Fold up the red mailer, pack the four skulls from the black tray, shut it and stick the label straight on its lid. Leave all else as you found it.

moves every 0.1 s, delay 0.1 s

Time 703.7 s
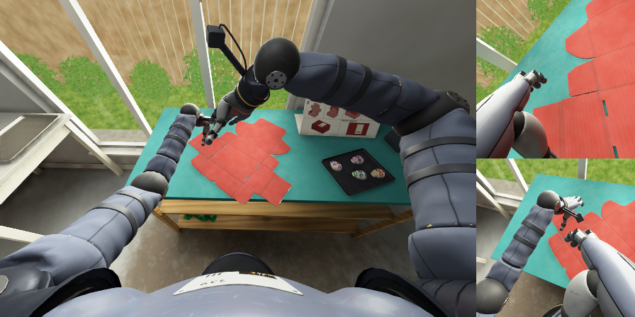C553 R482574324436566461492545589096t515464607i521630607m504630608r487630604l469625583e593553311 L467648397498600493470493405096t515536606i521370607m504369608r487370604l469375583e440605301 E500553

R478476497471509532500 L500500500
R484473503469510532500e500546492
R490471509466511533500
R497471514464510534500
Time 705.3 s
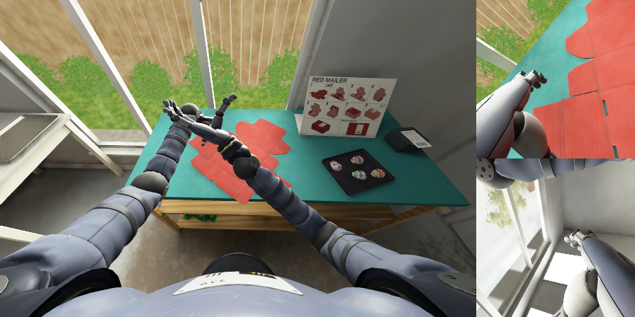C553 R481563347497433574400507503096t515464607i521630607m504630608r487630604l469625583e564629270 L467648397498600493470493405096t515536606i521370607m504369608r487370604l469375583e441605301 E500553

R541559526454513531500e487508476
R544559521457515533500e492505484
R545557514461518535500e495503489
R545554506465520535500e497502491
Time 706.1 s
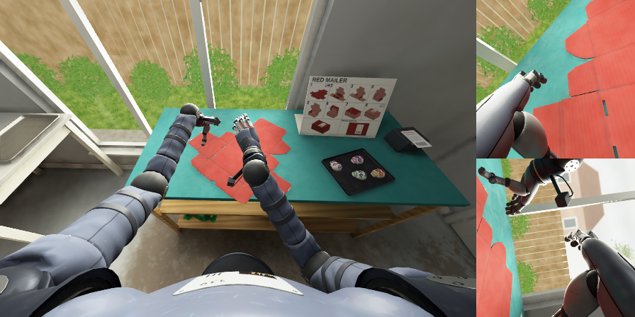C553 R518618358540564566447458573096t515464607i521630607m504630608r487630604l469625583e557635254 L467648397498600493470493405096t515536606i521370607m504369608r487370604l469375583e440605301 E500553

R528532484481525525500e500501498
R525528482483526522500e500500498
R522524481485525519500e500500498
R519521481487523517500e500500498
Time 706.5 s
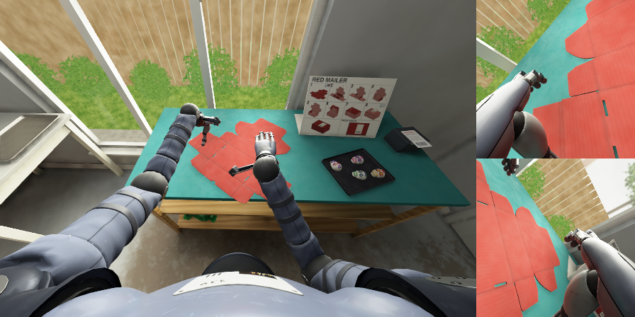C553 R531634349526592529496471596096t515464607i521630607m504630608r487630604l469625583e557635253 L467648397498600493470493405096t515536606i521370607m504369608r487370604l469375583e440605301 E500553

R516518482488522515500e500500499
R514515482489521512500e500500500
R511513483491519510500e500500499
R509510485492516508500e500500499
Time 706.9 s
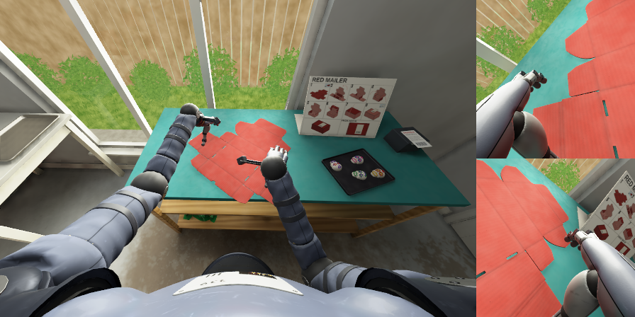C553 R537643340508600505533493594096t515464607i521630607m504630608r487630604l469625583e557635251 L467648397498600493470493405096t515536606i521370607m504369608r487370604l469375583e440605301 E500553

R507508487493513507500e500500500
R506506490494511505500e500500500
R505504492496509503500
R503503494497506502500e500500500
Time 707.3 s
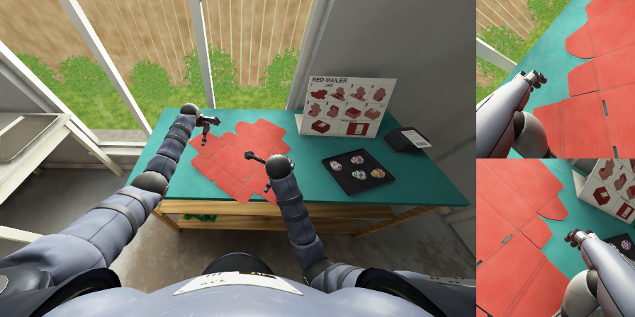C553 R540647334497600494553507584096t515464607i521630607m504630608r487630604l469625583e558635251 L467648397498600493470493405096t515536606i521370607m504369608r487370604l469375583e440605301 E500553

R502502497498503501500e502500501
R501500499
hold
hold
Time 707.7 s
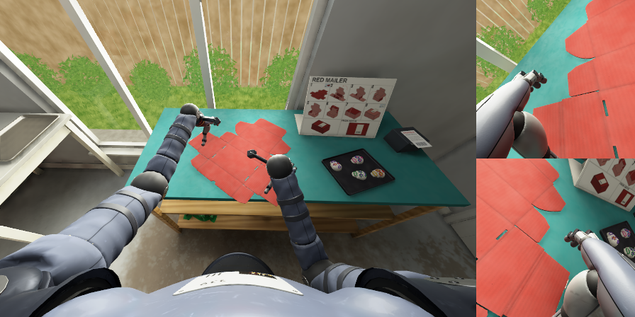C553 R541648332494599491558511581096t515464607i521630607m504630608r487630604l469625583e558635250 L467649397498600493470493405096t515536606i521370607m504369608r487370604l469375583e440605301 E500553

R499512501 L500512501
R499524501 L500525501
R500529501e516502493 L500529501
R501527501e526500499 L500526502
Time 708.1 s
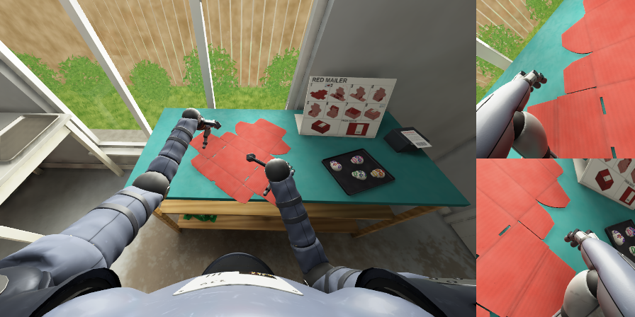C553 R541655332494599491558511581096t515464607i521630607m504630608r487630604l469625583e558636248 L467656397498600493470493405096t515536606i521370607m504369608r487370604l469375583e442605301 E500553

R501516501e517499500 L501516501
Re505499500
hold
hold
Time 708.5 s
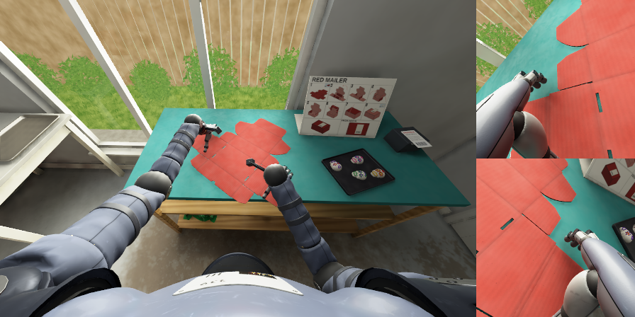C553 R541661332494599491558511581096t515464607i521630607m504630608r487630604l469625583e565636248 L467661397498600493470493405096t515536606i521370607m504369608r487370604l469375583e443605301 E500553

R500501500
R501503500e504500500 L500502501
R500504500e508500501 L500504501
R500505500e510499502 L500505500
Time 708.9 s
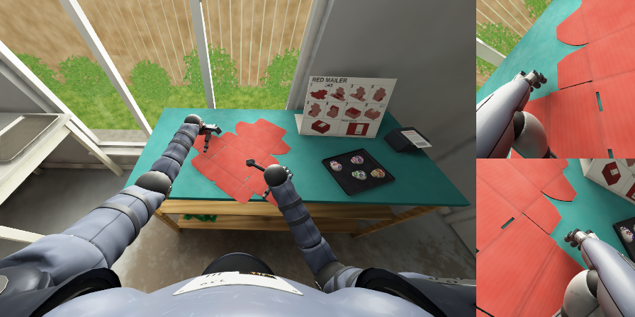C553 R541661332494599491558511581096t515464607i521630607m504630608r487630604l469625583e565636248 L467662398498600493470493405096t515536606i521370607m504369608r487370604l469375583e443605301 E500553

R500505500e510499502 L500505500
R500505500e509499502 L500506499
R500505500e509499502 L500506500
R500505500e508498502 L500506500
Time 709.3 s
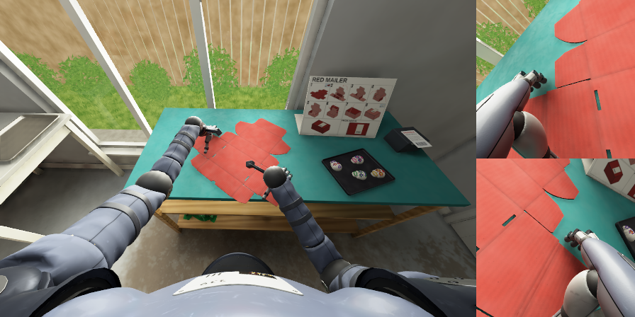C553 R541664332494599491558510581096t515464607i521630607m504630608r487630604l469625583e570635249 L467664398498600493470493405096t515536606i521370607m504369608r487370604l469375583e444605301 E500553

R500506500e508498502 L500505500
R500508500e509498502 L500507499
R500500501500500500500e499500499 L500500501
R501499501499500501500
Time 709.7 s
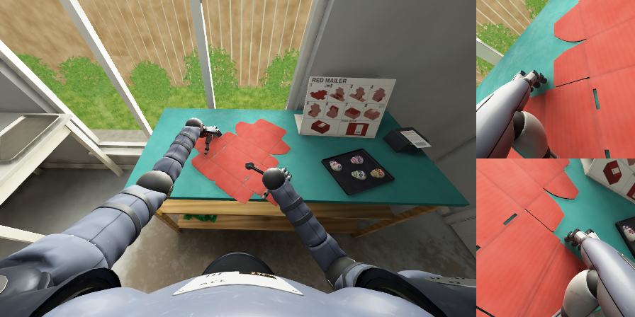C553 R541665333496600493558508581096t515464607i521630607m504631607r487630604l469625583e573634252 L468666398498600495470495405096t515536606i521370607m504368607r487370604l469375583e444605302 E500553

L500500501m501502501
hold
hold
Lm500501501
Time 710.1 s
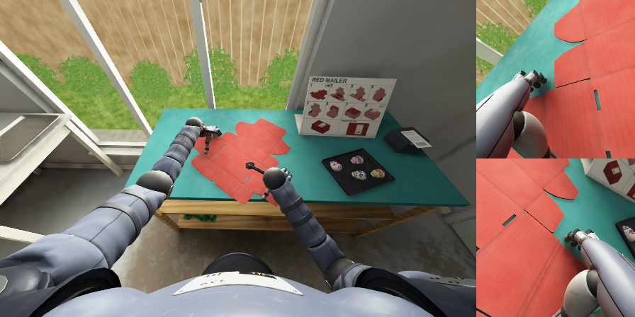C553 R541664333495600493558509581096t515464607i521630607m504631608r487630604l469625583e572634250 L467665398498600494470494405096t515536606i521370607m504369608r487370604l469375583e444605301 E500553

R500501499499500501500 L500501499
R499501497498500501500m500498501 L497501492m500501501
R500502496498499501500e506499501 L492502485499499501500
R504502497498496501500e514498500 L489502480498498500500
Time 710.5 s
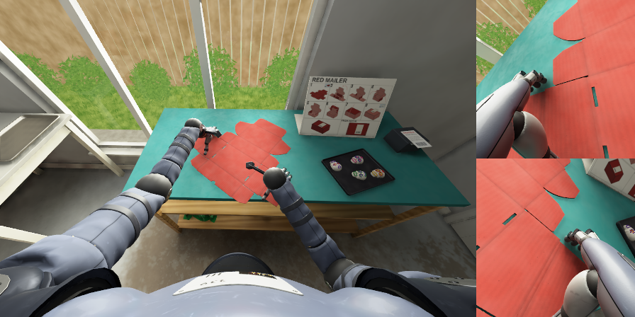C553 R541664332494599492557510581096t515464607i521630607m504633607r487630604l469625583e572634250 L466665396498600494470494405096t515536606i521370607m504368608r487370604l469375583e443607300 E500553

R509502498499492501500m500496502 L488501477498497500500m500503501
R512502500499491501500m499496502 L487501476499497500500m500504502e480519478
R513503502499491501500m499497502 L488501475499497500500e476515479
R513503504499490501500m498498502 L490501475499496500500e479513479
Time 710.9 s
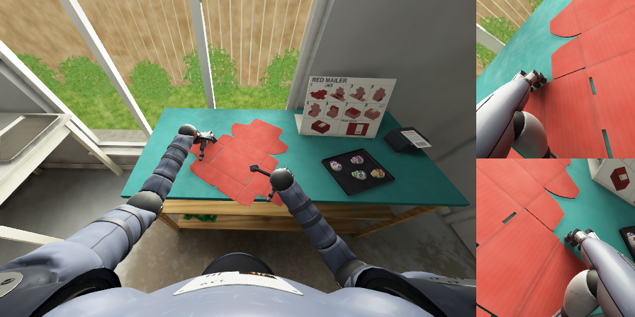C553 R545664332495599491548510587096t515464607i521630607m505630607r487630604l469625583e579633250 L461665386498600494474493404096t515536606i521370607m504369608r487370604l469375583e436615291 E500553

R513503504498490501500 L491502475499496500500m499503502
R513503505498490501500 L492502475499497500500
R513503506498490501500m499500502 L492501475498497500500
R513504507498491501500m499501502 L493501475498496500500
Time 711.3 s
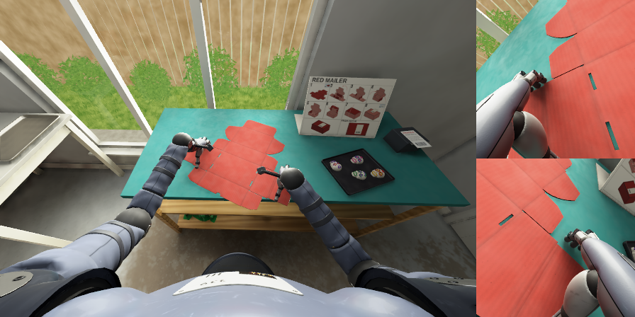C553 R550664334496600491533510594096t515464607i521630607m504628608r487630604l469625583e586631249 L457665375499600494479494402096t515536606i521370607m504369608r487370604l469375583e428622280 E500553

R511504507498491501500 L493502474499496500500
R510504507498490501500m499501501 L493502474499497501500
R510504507498490501500m500501501 L495501474498497501500
R510504508498490501500m500501501 L496501474498497500500
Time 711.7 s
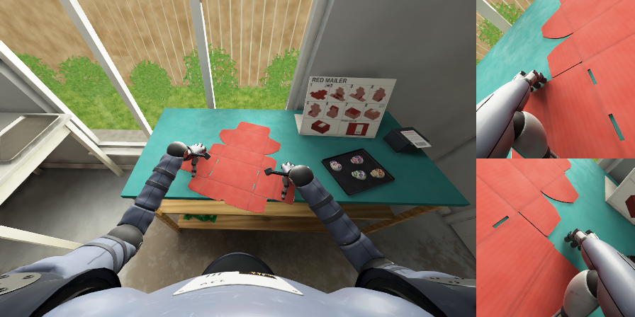C553 R554664337498600491519510598096t515464607i521630607m503629609r487630604l469625583e593628250 L454665363498600494484494401096t515536606i521370607m504370608r487370604l469375583e423626270 E500553

R509504508498490501500 L496502474499497500500
R507504507497490500500 L496502474499497500500
R506504507497490500500m501500501 L497501474499496500500m501502501
R506504508498490501500 L498501474498496500500
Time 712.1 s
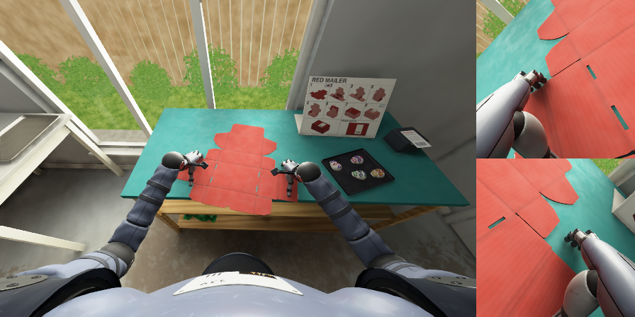C553 R558664340499600490504510599096t515464607i521630607m503631608r487630604l469625583e598625252 L453665352499600494489494401096t515536606i521370607m504370608r487370604l469375583e420629260 E500553

R506504508498491501500 L498501476498497500500
R504504505498494500500 L499501485
L499501495
hold
